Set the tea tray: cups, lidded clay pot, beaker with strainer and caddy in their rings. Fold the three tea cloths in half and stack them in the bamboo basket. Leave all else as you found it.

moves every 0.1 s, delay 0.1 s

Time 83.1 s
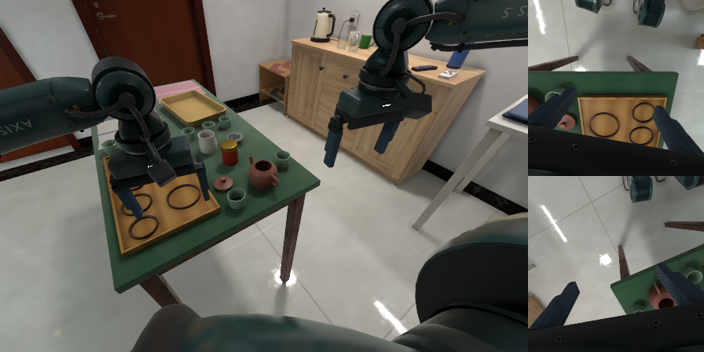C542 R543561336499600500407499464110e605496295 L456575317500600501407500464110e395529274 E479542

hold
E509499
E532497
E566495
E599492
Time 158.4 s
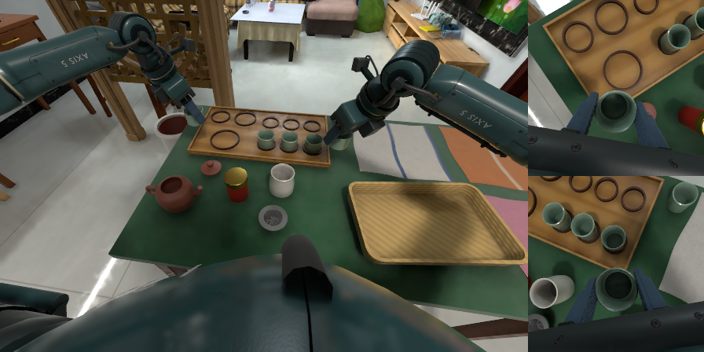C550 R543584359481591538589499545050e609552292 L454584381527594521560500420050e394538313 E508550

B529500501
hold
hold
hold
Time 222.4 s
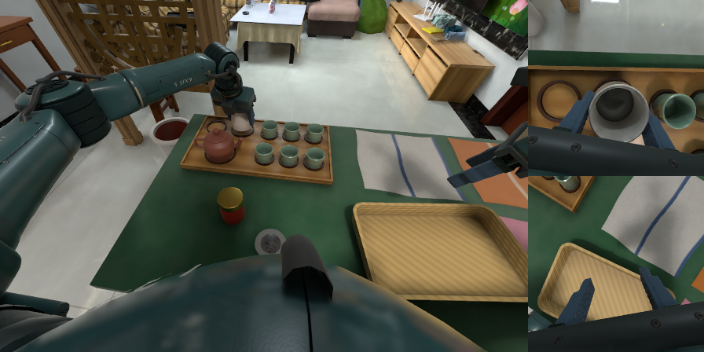C550 R591576312479594528580500559065e635542232 L483604391512594532594500465061e428549317 E508550

L500506500
L500506500
L500505500
L500504500
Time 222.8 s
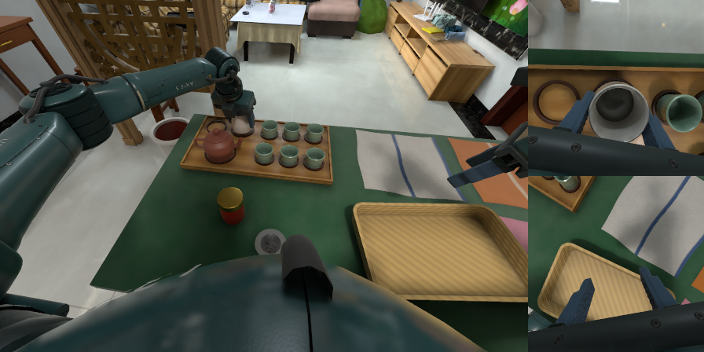C550 R591576312479594528580500559065e635542232 L482606392512594532594500465061e428550317 E508550

L500504500
hold
L500501500
hold
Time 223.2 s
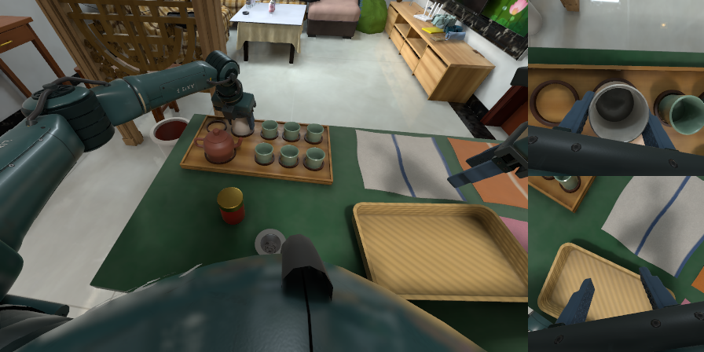C550 R591576312479594528580500559065e635542232 L482608392512594532594500465061e428551316 E508550

hold
L500501500500501500516
hold
hold
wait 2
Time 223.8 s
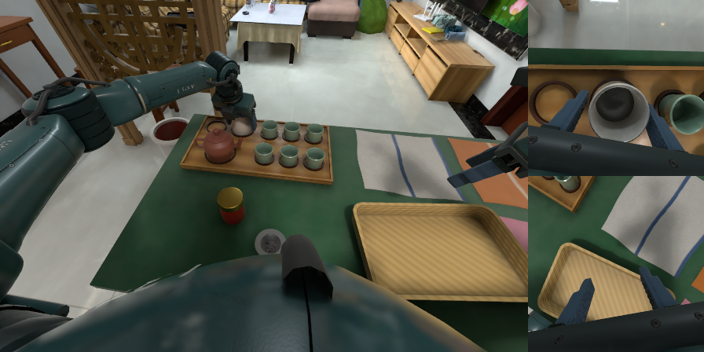C550 R590576312479594528580500559065e635542232 L482608392512594532593500464077e428551316 E508550

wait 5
L500497500
L500493500
L500488500
L500483500
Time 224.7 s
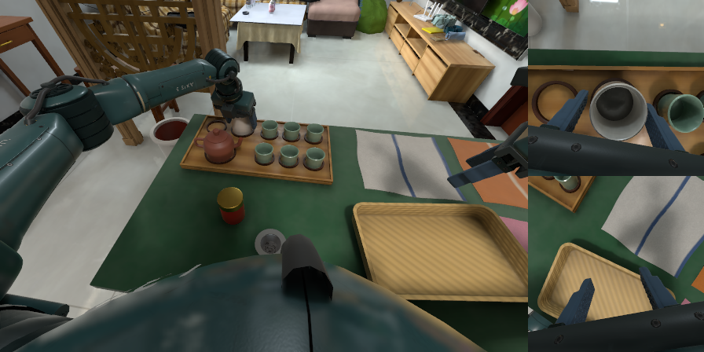C550 R591576312479594528580500559065e635542232 L482606392512594532593500464077e428550316 E508550

L500479500
L500476500500499500500
L500475500
L500475499
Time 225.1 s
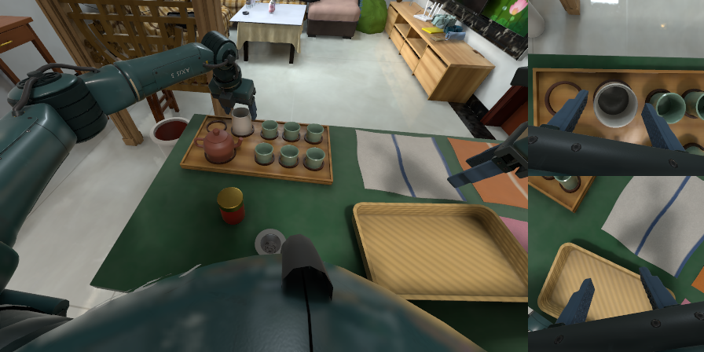C550 R590576312479594528580500559065e635542232 L482597392512594532594500465077e427546317 E508550

L502475493500502500500
L504478485499505500500
L508486473499508500500
L510495463499511501500e480495494
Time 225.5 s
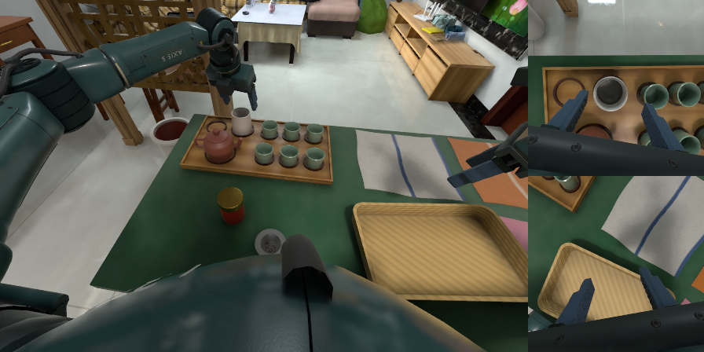C550 R591576312479594528580500559065e635542232 L484587387513594531592500461077e425542317 E508550

L511499457499513501500
L512500457498513501500
L512501456498513501500
L512501457499513501500
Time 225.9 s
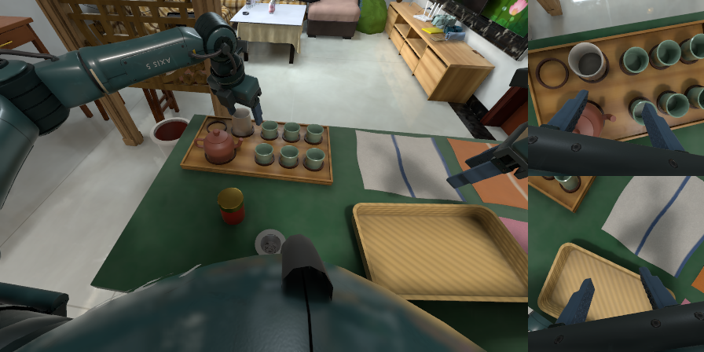C550 R591576312479594528580500559065e635542232 L489587370517595528584501445077e417541314 E508550

L512500456499513501500
L512500456498513501500
L511500457498513501500
L512500456498514501500
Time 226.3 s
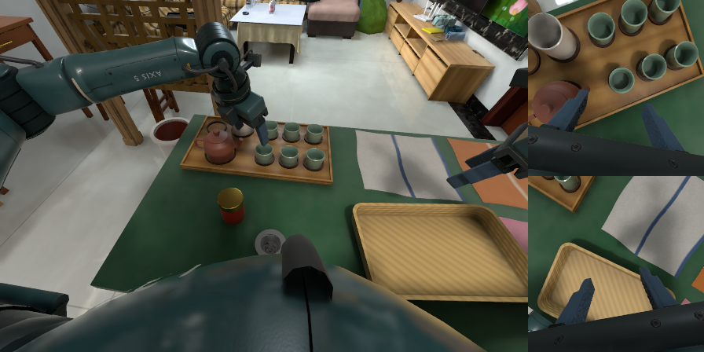C550 R591576312479594528580500559065e635542232 L493587351521595523572501430077e413541312 E508550

L512500457498514501500
L512500457498513501500
L511500456499513501500
L511500456499513501500e504497502
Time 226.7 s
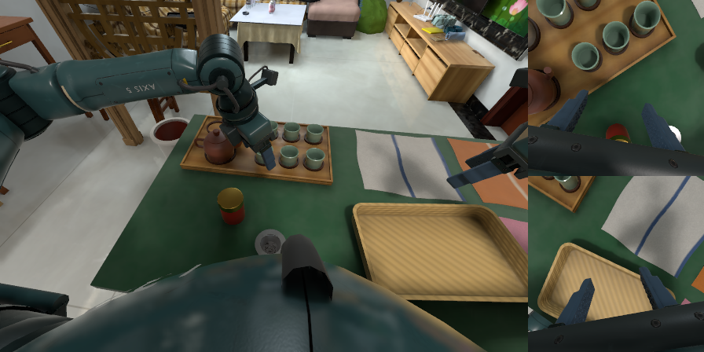C550 R591576312479594528580500559065e635542232 L498587333523596517557501418077e412542312 E508550

L511500457498513500500e507495503
Re500500501 L512500457498513500500e509498503
L511500457499513501500
L510502457499512501500
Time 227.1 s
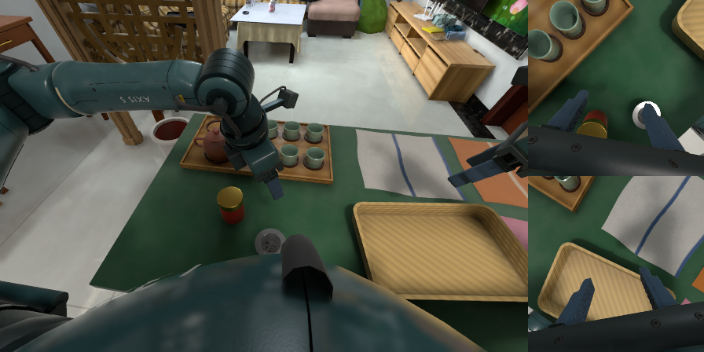C550 R590575312479594528580500559065e635542232 L503586314525596511540500408077e414540313 E508550

L506513461499509501500
L502522466499505500500
L499527472499502500500
L498525479
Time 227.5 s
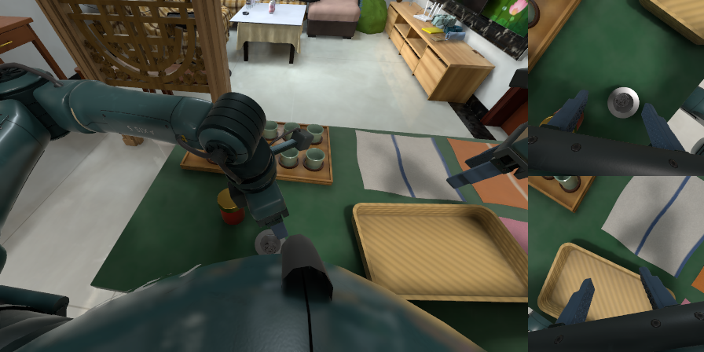C550 R590576312479594528580500559065e635542232 L505593299525596508529500404077e419544315 E508550

L498519486
L498512491
hold
L500502499
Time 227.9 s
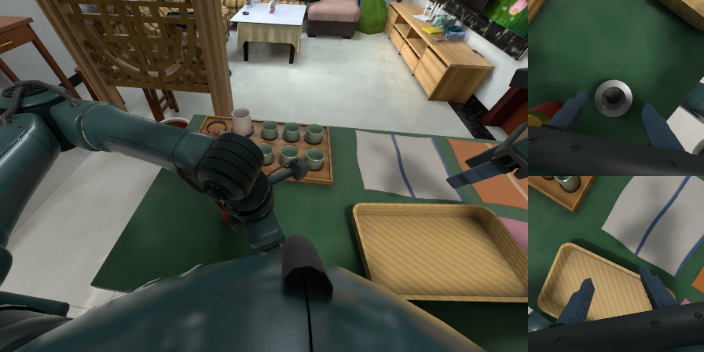C550 R591576312479594528580500559065e635542232 L505600293525597507529500404077e420549315 E508550

hold
L500500500
L500500500500501500504
L500501500
L500504500500500500500
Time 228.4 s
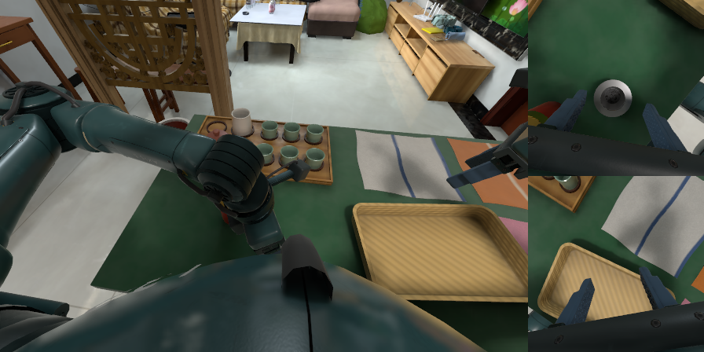C550 R591576312479594528580500559065e635542232 L505601293525597507528500404081e420549315 E508550

L500507500
L500510500
L500512501
L499514501
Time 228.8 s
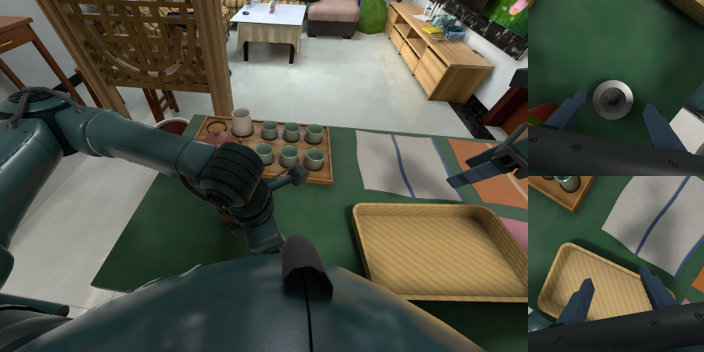C550 R591576312479594528580500559065e635542232 L505604293525597507529500404081e420551314 E508550

L499515500
L500515500
L500513500
L500511500500501500500
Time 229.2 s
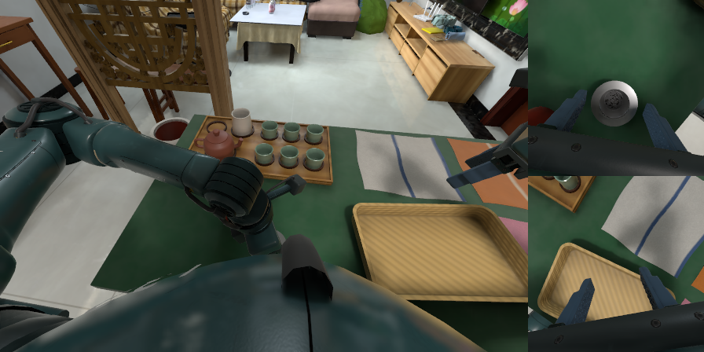C550 R591576312479594528580500559065e635542232 L505611293525597507529500404081e420555313 E508550

L500508500
L500505500
L500502500
hold
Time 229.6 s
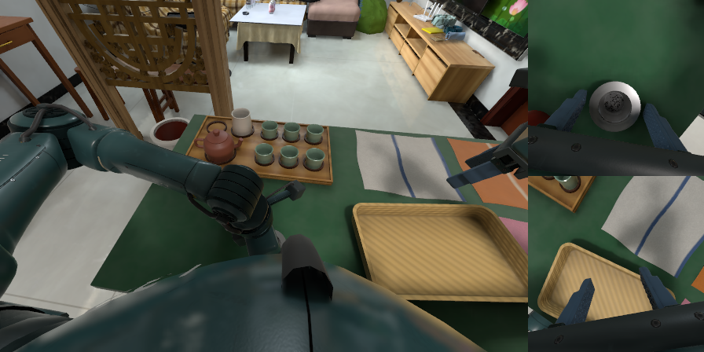C550 R591576312479594528580500559065e635542232 L505613293525597507528500404081e420557313 E508550

hold
L500500500500500500497
hold
L500500500500500500497
hold
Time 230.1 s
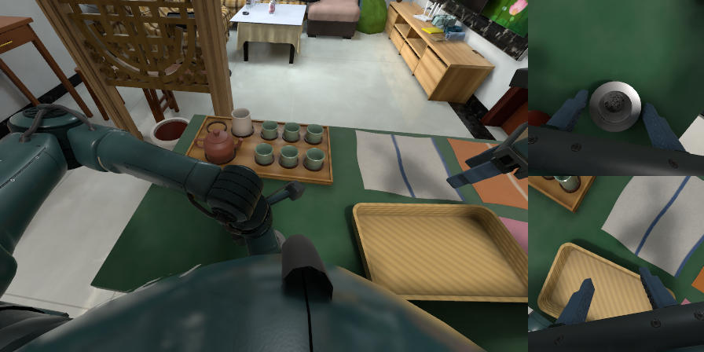C550 R590576312479594528580500559065e635542232 L505613293525597507528500404075e420557313 E508550

L500500500500500500497
hold
L500500500500500500497
hold
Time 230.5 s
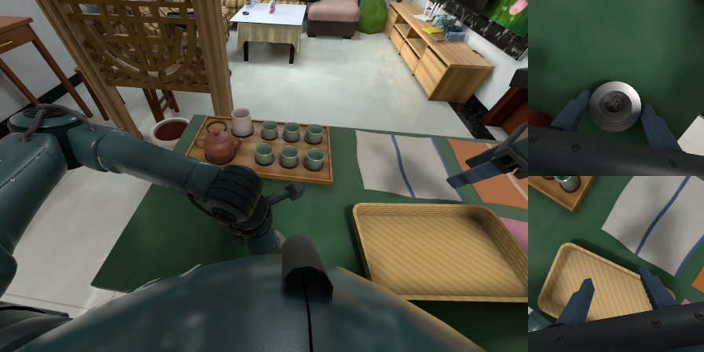C550 R590576312479594528580500559065e635542232 L505613293525597507528500404069e420557313 E508550

L500500500500500500497
hold
L500500500500500500497
hold
